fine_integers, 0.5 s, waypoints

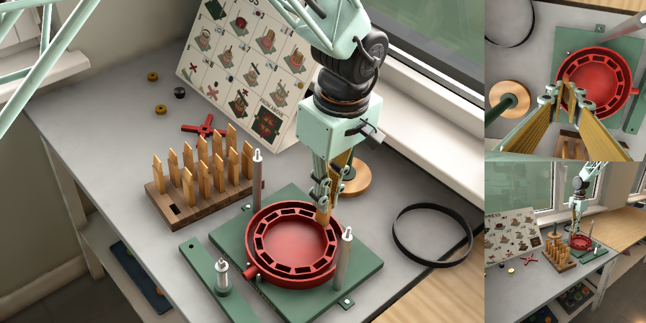R 872 32 116, 0 1 -100, -100 2 0, 10. Base. Camera 319 -409 906, 44 55 -71, 78 -63 -1
87206,3159,11621,-21954,22410,65,974,0,0,0

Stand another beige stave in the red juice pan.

87205,3157,12568,-21968,22414,56,2474,1,-19,1
